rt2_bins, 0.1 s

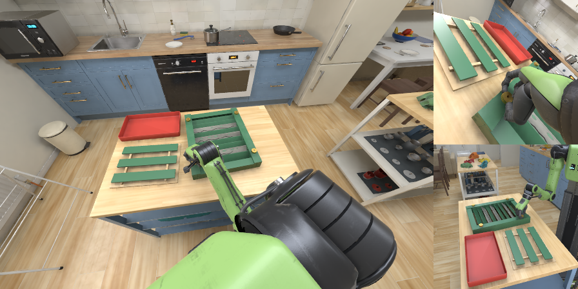R 465 -161 52, 0 0 -100, 100 -2 0, 5, tips 7 32 107, 28 60 108, 6 45 72, -10 41 64. Base. Head -35 52. Camera 111 -43 650, 51 -35 -79, -57 -82 0

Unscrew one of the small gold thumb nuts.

0 128 128 128 128 128 128 237 126 126 128 129 131 128 128 128 128 128 128 128 128 128 128 128 128
